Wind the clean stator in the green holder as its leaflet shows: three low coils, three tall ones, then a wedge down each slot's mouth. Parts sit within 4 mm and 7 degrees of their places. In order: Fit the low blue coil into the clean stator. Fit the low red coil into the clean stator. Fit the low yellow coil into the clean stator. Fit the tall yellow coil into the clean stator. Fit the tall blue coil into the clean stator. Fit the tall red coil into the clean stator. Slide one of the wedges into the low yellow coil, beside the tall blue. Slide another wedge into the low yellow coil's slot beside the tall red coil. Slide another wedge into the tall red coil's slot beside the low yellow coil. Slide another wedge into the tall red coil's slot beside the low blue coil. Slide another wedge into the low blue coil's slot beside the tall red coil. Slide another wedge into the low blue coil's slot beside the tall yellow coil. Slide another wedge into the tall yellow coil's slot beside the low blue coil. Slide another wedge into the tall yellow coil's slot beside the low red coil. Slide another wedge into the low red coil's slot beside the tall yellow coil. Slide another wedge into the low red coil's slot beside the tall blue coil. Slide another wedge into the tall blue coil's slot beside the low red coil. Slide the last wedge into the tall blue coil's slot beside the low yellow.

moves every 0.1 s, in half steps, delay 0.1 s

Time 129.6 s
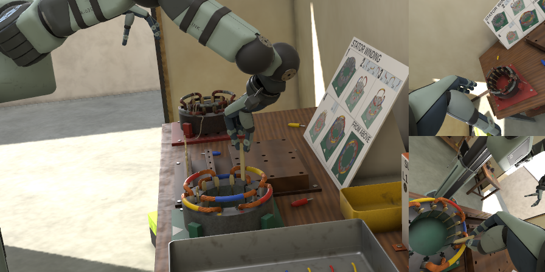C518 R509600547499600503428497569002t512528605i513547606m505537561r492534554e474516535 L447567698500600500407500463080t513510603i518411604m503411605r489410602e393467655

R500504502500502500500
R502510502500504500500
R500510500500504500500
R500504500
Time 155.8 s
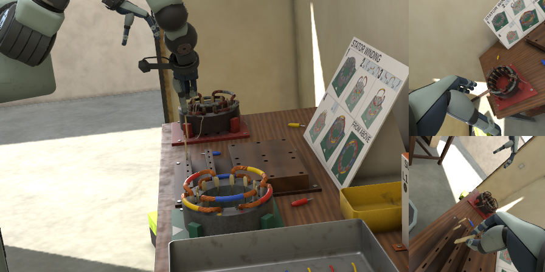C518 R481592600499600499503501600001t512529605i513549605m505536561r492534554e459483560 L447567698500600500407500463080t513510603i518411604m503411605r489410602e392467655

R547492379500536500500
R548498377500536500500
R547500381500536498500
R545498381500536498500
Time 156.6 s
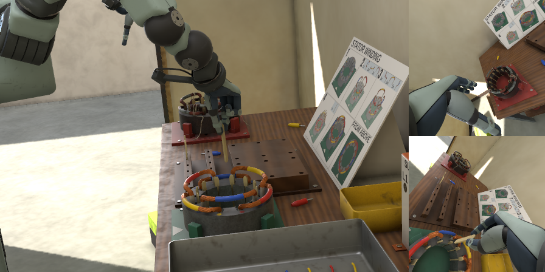C518 R501590546499600501555499583001t512529605i513549605m505536561r492534554e451486530 L447567698500600500407500463080t513510603i518411604m503411605r489410602e392467655

R538524408500526498500e522540470
R526536439498518498500
R514538469
R505528491
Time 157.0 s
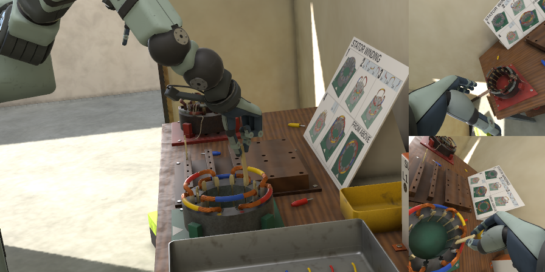C518 R508595529500600502568499573001t512529605i513549605m505536561r492534554e454494522 L447567698500600500407500463080t513510603i518411604m503411605r489410602e393467655

R500514500500500500500
R496504503
R496500501
hold
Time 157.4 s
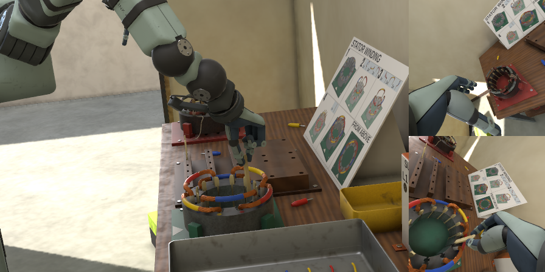C518 R509600528500600502569499572001t512529605i513549605m505536561r492534554e456497520 L447567698500600500407500463080t513510603i518411604m503411605r489410602e393467655

hold
hold
hold
hold
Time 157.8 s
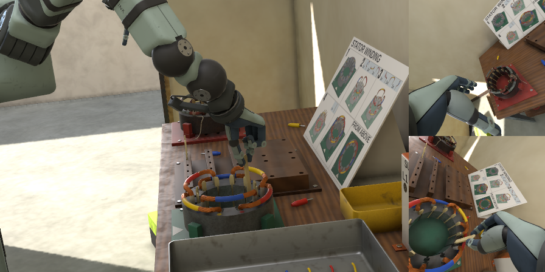C518 R509600528500600501569499572001t512529605i513549605m505536561r492534554e456497520 L447567698500600500407500463080t513510603i518411604m503411605r489410602e393467655

R496498503
hold
hold
hold
R499504496500502500500
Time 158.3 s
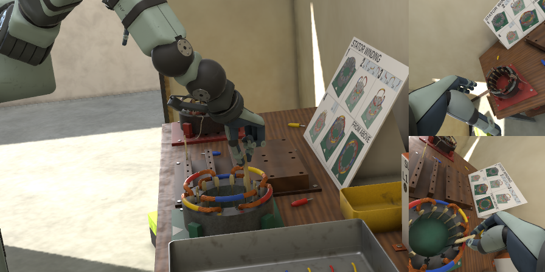C518 R509600528500600501569499572001t512529605i513549605m505536561r492534554e456497521 L447567698500600500407500463080t513510603i518411604m503411605r489410602e393467655

R499512490500504500500
R499512492
R500506496500502498500
R500504498
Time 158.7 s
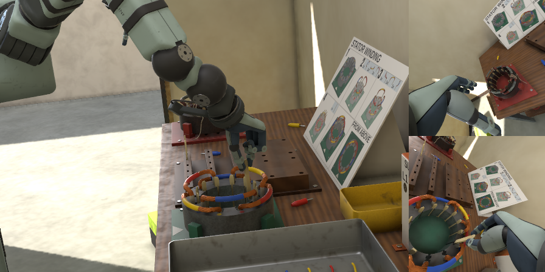C518 R509602527500600501570499571001t512529605i513549605m505536561r492534554e456499519 L447567698500600500407500463080t513510603i518411604m503411605r489410602e393467655

R498506500
R498506502
R500506502
R500508502
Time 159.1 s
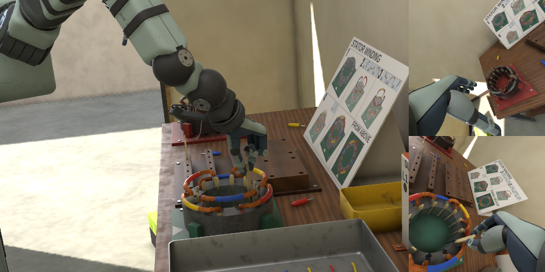C518 R510604526500600502571499571001t512529605i513549605m505536561r492534554e457501519 L447567698500600500407500463080t513510603i518411604m503411605r489410602e393467655

R498508502
R496504501
hold
hold
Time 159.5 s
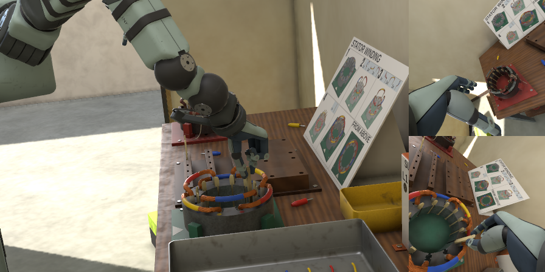C518 R510606526500600502571499571001t512529605i513549605m505536561r492534554e457502518 L447567698500600500407500463080t513510603i518411604m503411605r489410602e393467655

hold
R498504502498500502500
R500512504496500503500
R501524506495500505500
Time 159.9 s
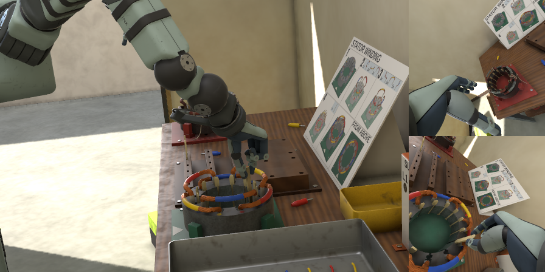C518 R510606527500600501571499571001t512529605i513549605m505536561r492534554e458502519 L447567698500600500407500463080t513510603i518411604m503411605r489410602e393467655

R501534506493500505500
R500538504
R498538502
R498530500
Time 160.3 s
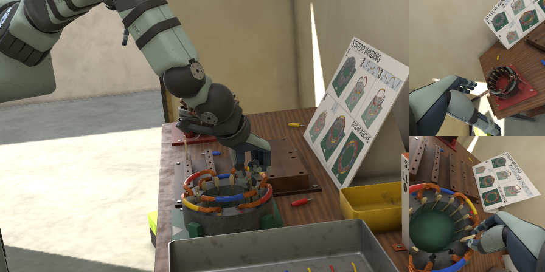C518 R511613527496600497571505571001t512529605i513549605m505536561r492534554e461506520 L447567698500600500407500463080t513510603i518411604m503411605r489410602e393467655

R498518502
R498508502
R498500502
hold
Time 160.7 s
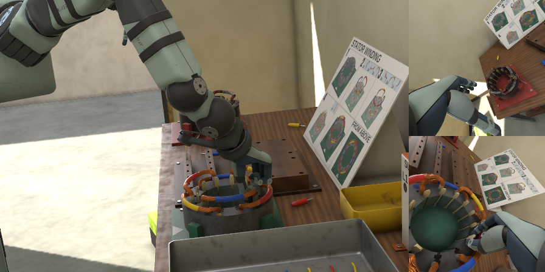C518 R511618527496600497571505571001t512529605i513549605m505536561r492534554e463510519 L447567698500600500407500463080t513510603i518411604m503411605r489410602e393467655

hold
R498496502
R498494502t501500499i500501500
Rt500498499i499503500m500500501r500500501
R498492502t500497500i499505500
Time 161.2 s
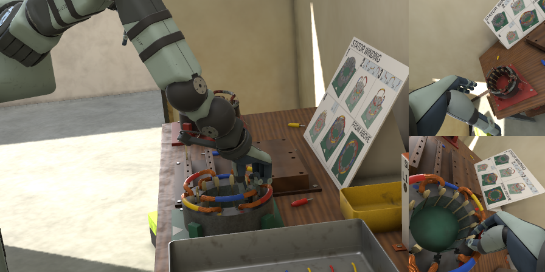C518 R511618527497600497571504571002t512528605i514548605m505536561r492534554e463510519 L447567698500600500407500463080t513510603i518411604m503411605r489410602e393467655

R498474500t500497500i499505500
R496454503
R489438521500494500500
R480432544500488500500
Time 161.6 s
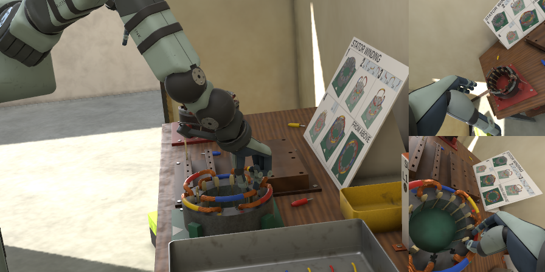C518 R511613528497600497571504571007t512525604i513553605m505536562r492534555e461506520 L447567698500600500407500463080t513510603i518411604m503411605r489410602e393467655

R465450582500478500500
R453474615502470500500e502462549
R450492629502466500500e510476552
R450498629502466500500
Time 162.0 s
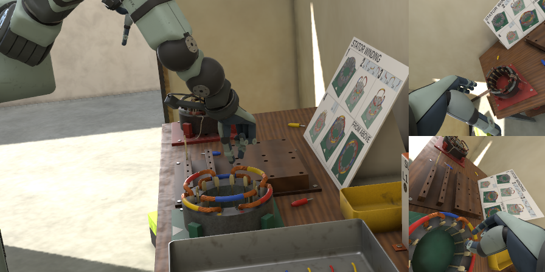C518 R504602545497600497559504581008t513525604i513554605m505536562r492534555e460494529 L447567698500600500407500463080t513510603i518411604m503411605r489410602e393467655

R448498628502466500500
R447498630502464500500
R447498632502464500500
R447498630502466500500
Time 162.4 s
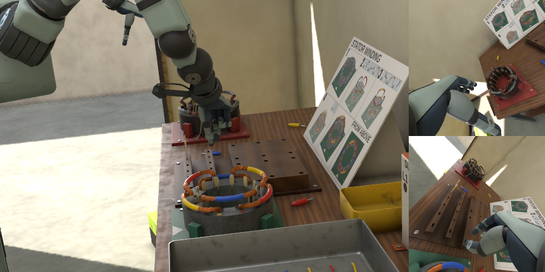C518 R494602573498600498535503594008t513525604i513554605m505536562r492534555e463491544 L447567698500600500407500463080t513510603i518411604m503411605r489410602e393467655

R447498630504466499500
R448500627504466499500
R451514617502468500500
R459530602502472500500
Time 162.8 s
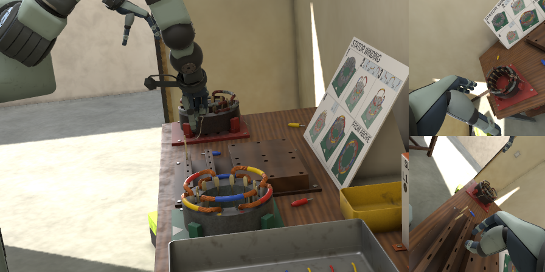C518 R483602602499600499510501600008t513525604i513554605m505536562r492534555e466491561 L447567698500600500407500463080t513510603i518411604m503411605r489410602e393467655

R471548569502482500500
R483560536502490500500
R495554511
R498542502
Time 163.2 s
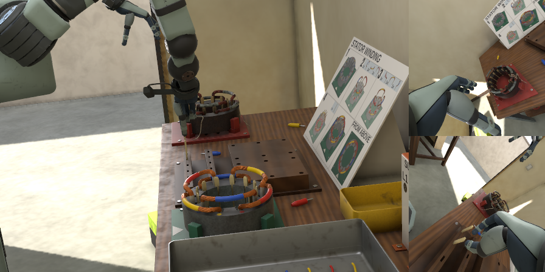C518 R477612618499600499495501600008t513525604i513554605m505536562r492534555e470500575 L447567698500600500407500463080t513510603i518411604m503411605r489410602e393467655

R498524498
R498510498
hold
hold
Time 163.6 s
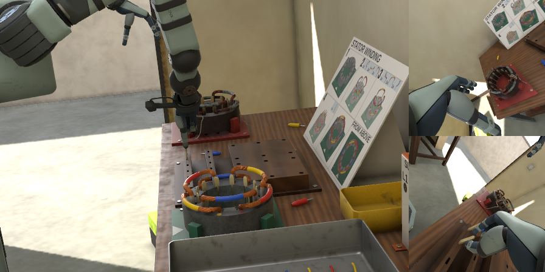C518 R477619618499600500494500600008t513525604i513554605m505536562r492534555e473506576 L447567698500600500407500463080t513510603i518411604m503411605r489410602e392467655

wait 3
R498500498
hold
R498500498
hold
hold
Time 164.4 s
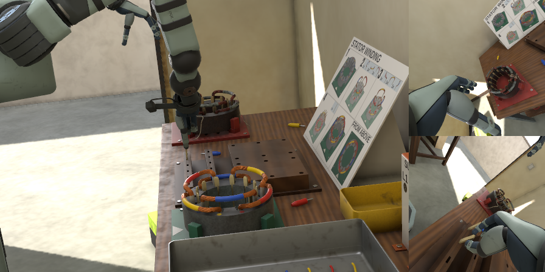C518 R477619618499600500494500600008t513525604i513554605m505536562r492534555e473506576 L447567698500600500407500463080t513510603i518411604m503411605r489410602e393467655

hold
Rt500503500i500497500
Rt500505500i500496500
Ri500496500
Rt500504500i501496500
Rt500504500i501496500
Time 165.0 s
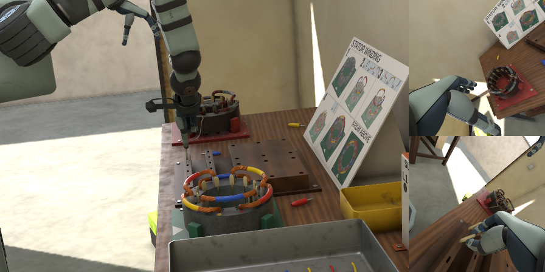C518 R477619618499600499494500600002t513529604i513551605m505536562r492534555e473506576 L447567698500600500407500463080t513510603i518411604m503411605r489410602e393467655

Rt500500499i500499500
Rt500500499
Rm500500499r500500499
R498490500t500502500i500499499
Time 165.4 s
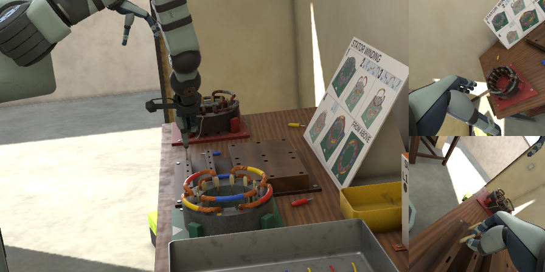C518 R477619618499600499494500600001t513529604i513549606m505536562r492534555e473506576 L447567698500600500407500463080t513510603i518411604m503411605r489410602e393467655

R498476500
R498464500i500499500
R498456500
R498446498m500500499
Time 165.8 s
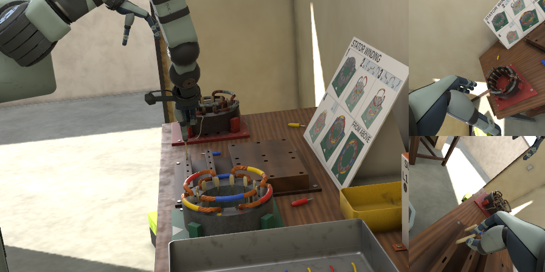C518 R477613618499600500494500600001t513530604i513550605m505536561r492534554e472502575 L447567698500600500407500463080t513510603i518411604m503411605r489410602e393467655

R498434498
R501426492500502500500i500498499
R504422480500508500500
R512434451500520500500
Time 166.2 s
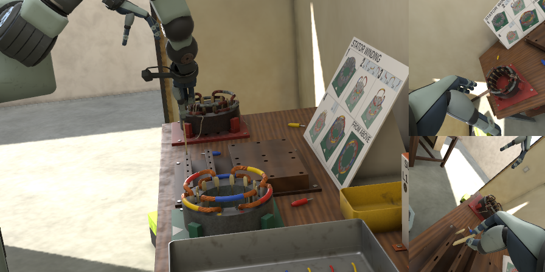C518 R478601617499600500495500600001t513530604i513549606m505537561r492534554e464490571 L447567698500600500407500463080t513510603i518411604m503411605r489410602e393467655

R523456412500536500500
R530476387500548498500
R534492377500552498500
R536498375500552500500
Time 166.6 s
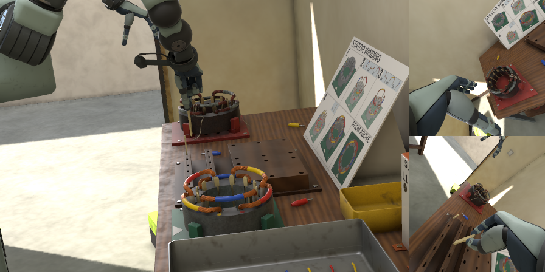C518 R483590597500600500525500597001t513530604i513549605m505537561r492534554e456481557 L447567698500600500407500463080t513510603i518411604m503411605r489410602e393467655

R536500377500552500500
R534500377500552500500
R532498377498552500500
R534498377498552500500e492500483
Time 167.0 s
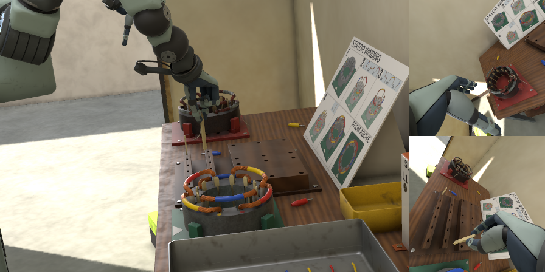C518 R491591570499600501560499580001t513530604i513549605m505537561r492534554e451481540 L447567698500600500407500463080t513510603i518411604m503411605r489410602e393467655

R536500377500552498500e509504507
R535500379500552498500e510510499
R533498379498552500500e511512493
R530508389498546500500e516518484
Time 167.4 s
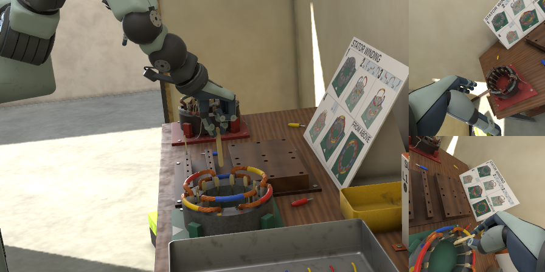C518 R499591542500600502587499550001t513530604i513549605m505537561r492534554e450482537 L447567698500600500407500463080t513510603i518411604m503411605r489410602e393467655

R523526410500536498500e520532470
R514536439500524498500e520536468
R506536470
R501528492
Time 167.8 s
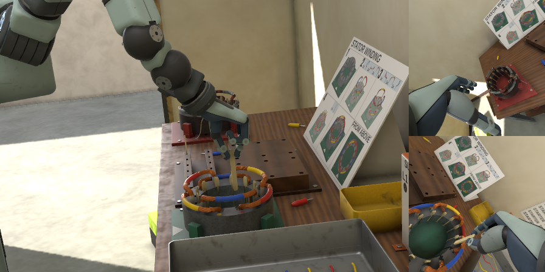C518 R503596525501600502596499529001t513530604i513549605m505537561r492534554e454487531 L447567698500600500407500463080t513510603i518411604m503411605r489410602e393467655

R500516500
hold
hold
R496498500
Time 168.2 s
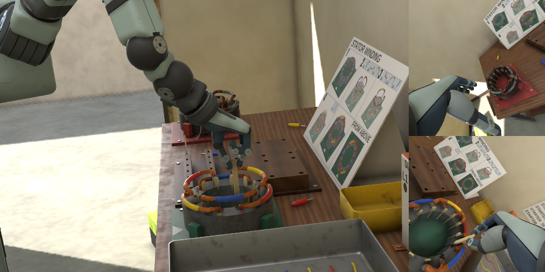C518 R504600524501600501596499528001t513530604i513549605m505537561r492534554e456491529 L447567698500600500407500463080t513510603i518411604m503411605r489410602e393467655

hold
hold
hold
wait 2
R498498504
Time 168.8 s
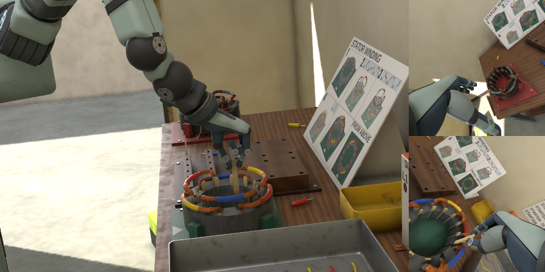C518 R504600524501600501596499528001t513530604i513549605m505537561r492534554e456491529 L447567698500600500407500463080t513510603i518411604m503411605r489410602e393467655

R496496503
hold
R498498502
hold
hold
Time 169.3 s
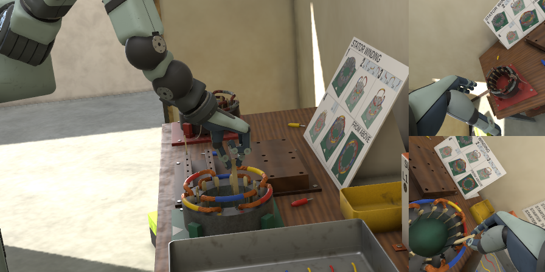C518 R504600524501600501596499528001t513530604i513549605m505537561r492534554e456491529 L447567698500600500407500463080t513510603i518411604m503411605r489410602e393467655

R497504496500502500500
R495510493500504500500
R497510494
R499506496
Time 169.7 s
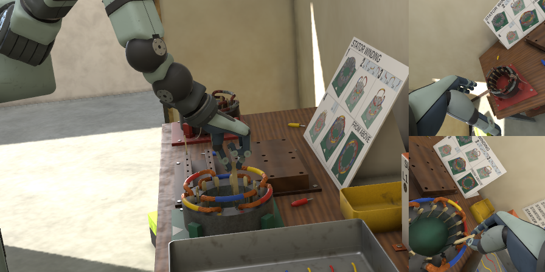C518 R504601524501600501596499527001t513530604i513549605m505537561r492534554e456492528 L447567698500600500407500463080t513510603i518411604m503411605r489410602e393467655

R498504500
R498506502
R498506500
R500506500
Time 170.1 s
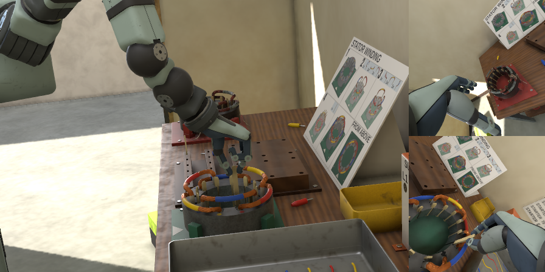C518 R504603523501600501596499527001t513530604i513549605m505537561r492534554e457493527 L447567698500600500407500463080t513510603i518411604m503411605r489410602e393467655

R500508502
R498508502
R496504500
hold
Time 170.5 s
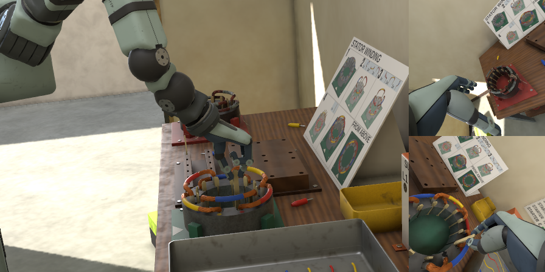C518 R504605523501600501596499527001t513530604i513549605m505537561r492534554e458495527 L447567698500600500407500463080t513510603i518411604m503411605r489410602e393467655

hold
hold
R498504502
R498514502500500502500
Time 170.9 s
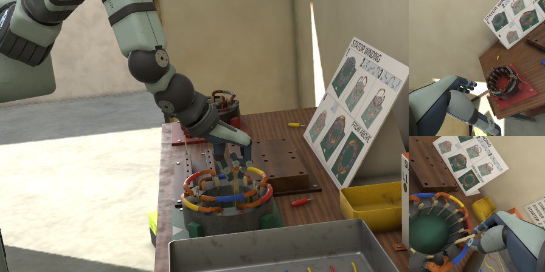C518 R504605523501600501596499527001t513530604i513549605m505537561r492534554e458495526 L447567698500600500407500463080t513510603i518411604m503411605r489410602e393467655

R500526500
R500534500502500502500
R498540502
R498538502
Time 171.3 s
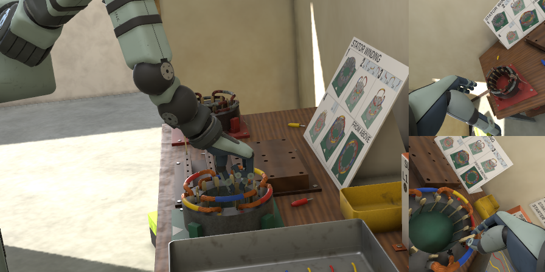C518 R504612523499600502596500527001t513530604i513549605m505537561r492534554e460500524 L447567698500600500407500463080t513510603i518411604m503411605r489410602e393467655

R498528502
R498516502i500499500
R498506502
hold
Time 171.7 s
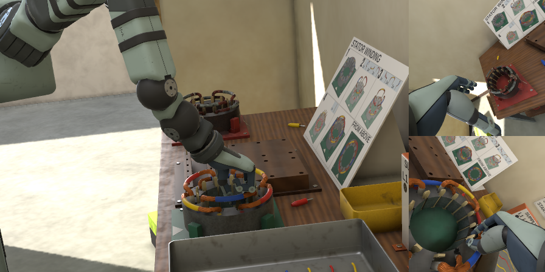C518 R504618523499600502596500527001t512529605i513549605m505537561r492534554e462505522 L447567698500600500407500463080t513510603i518411604m503411605r489410602e393467655

R498500502
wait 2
Rt500501500
R498498502t500501500
R498496502t500499500i500501500
R498492500
R498476500t500499500i500502500
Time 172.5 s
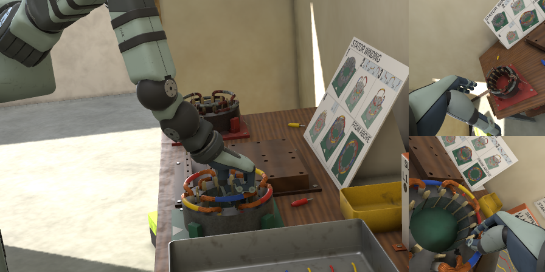C518 R504618523499600502596500527002t512528605i513549605m505536560r492534554e462505522 L447567698500600500407500463080t513510603i518411604m503411605r489410602e393467655

R496454503t500499500
R492436519500494500500t500497500i499504500
R487432543500484500500m500500501r500500501
R478450580500470500500
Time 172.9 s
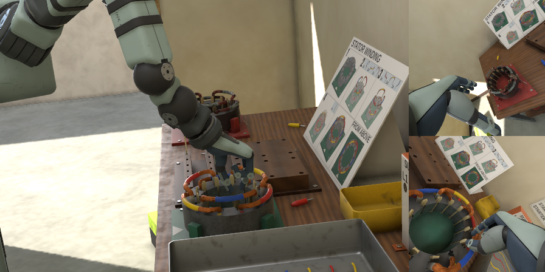C518 R504609524499600502596500528004t512527605i513551605m505536561r492534554e460498526 L447567698500600500407500463080t513510603i518411604m503411605r489410602e393467655

R468474613500458500500i500502500m500500501
R464490628500454500500m500500501
R461496634500450500500
R461498632500450500500
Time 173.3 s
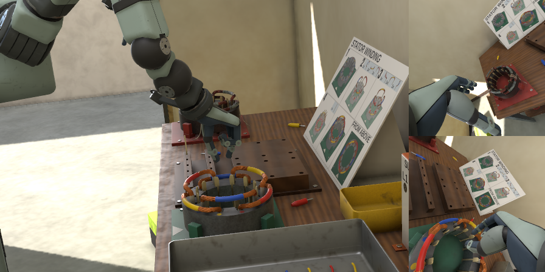C518 R499602543499600501587500550008t512525605i513553605m505537562r492534555e460490536 L447567698500600500407500463080t513510603i518411604m503411605r489410602e393467655

R461498634500450500500
R462498630500452500500
R462500630500452500500
R462500630500452500500
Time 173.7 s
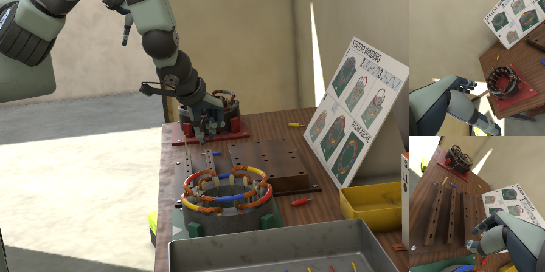C518 R491602576499600500558501581008t512525605i513554605m505537562r492534555e463489551 L447567698500600500407500463080t513510603i518411604m503411605r489410602e393467655

R461498634500450500500
R461498634500450500500
R464502628502452500500
R465514619502456500500
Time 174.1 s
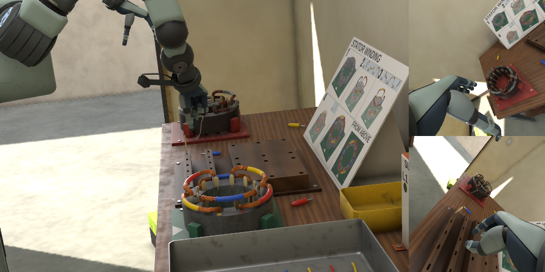C518 R483602605499600499524501597008t512525605i513554605m505537562r492534555e464489570 L447567698500600500407500463080t513510603i518411604m503411605r489410602e393467655

R469530601500462500500
R480548566500474500500
R490560533502486500500
R497554512
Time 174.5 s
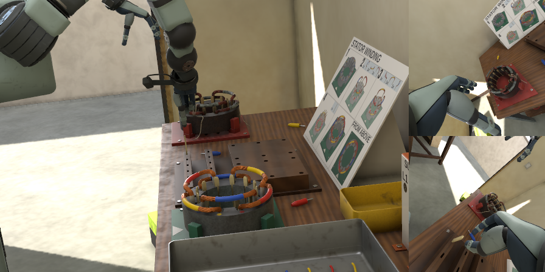C518 R477609627499600498496502600008t512525605i513554605m505537562r492534555e465497586 L447567698500600500407500463080t513510603i518411604m503411605r489410602e393467655

R498540500
R499524496
R498510498
hold
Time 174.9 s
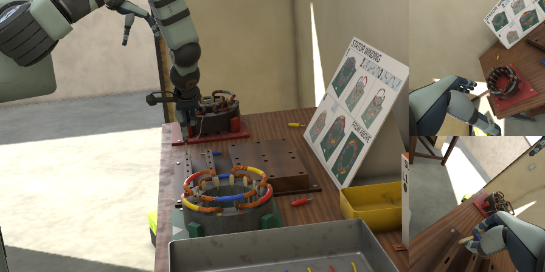C518 R477618628499600499494501600008t512525605i513554605m505537562r492534555e469506588 L447567698500600500407500463080t513510603i518411604m503411605r489410602e392467655

hold
hold
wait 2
R498500498
R499500496
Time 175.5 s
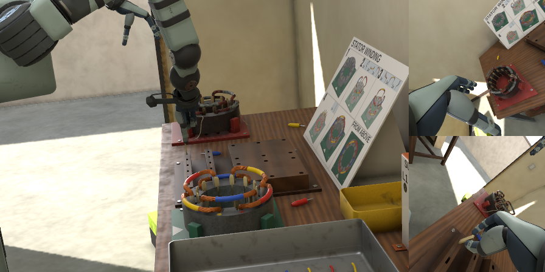C518 R477619628499600499494501600008t512525605i513554605m505537562r492534555e469506588 L447567698500600500407500463080t513510603i518411604m503411605r489410602e392467655

hold
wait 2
Rt500505500i500497500
Rt500506500i500496500
Rt500506500i500496500
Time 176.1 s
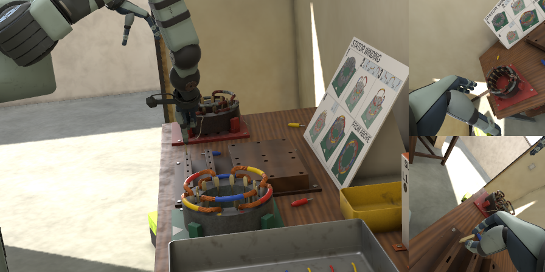C518 R477619628499600499494501600007t512526605i513553605m505537562r492534555e469506588 L447567698500600500407500463080t513510603i518411604m503411605r489410602e392467655

Rt500506500i500495500
Rt500506499i500495500
Rt500502499i500499499
R498490500m500500499r500500499
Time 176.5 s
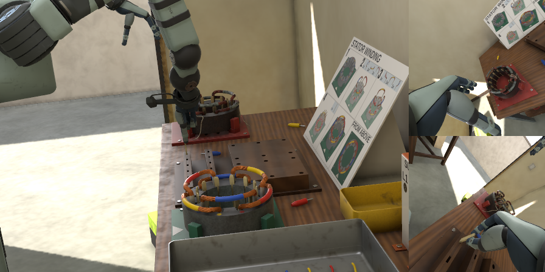C518 R477619628499600499494501600000t512531605i513550606m505537562r492534555e469506588 L447567698500600500407500463080t513510603i518411604m503411605r489410602e392467655

R498476500t501501499
R498462498
R498454498
R498442498i500499500m500500499
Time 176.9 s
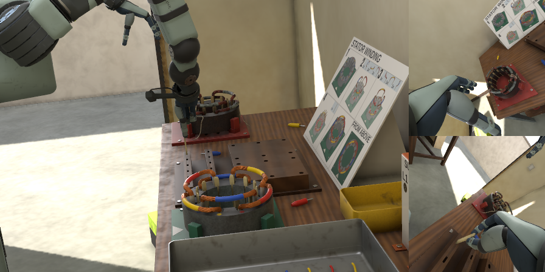C518 R477614628499600499494501600000t513531605i513550605m505537562r492534554e468502587 L447567698500600500407500463080t513510603i518411604m503411605r489410602e392467655

R498424500
R501416488500506500500
R504422464500518500500t500501500
R513440431500536500500
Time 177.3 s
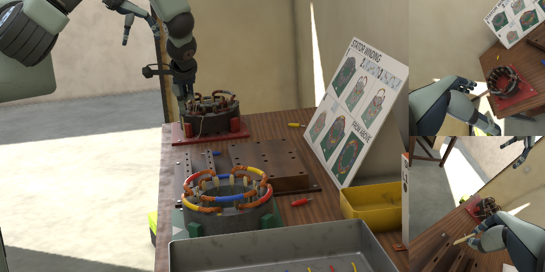C518 R477599627500600499496501600000t513531604i513550605m505537561r492534554e460489583 L447567698500600500407500463080t513510603i518411604m503411605r489410602e392467655

R521466396500554500500
R524486374500564500500
R527496366500568500500
R527498364500570498500
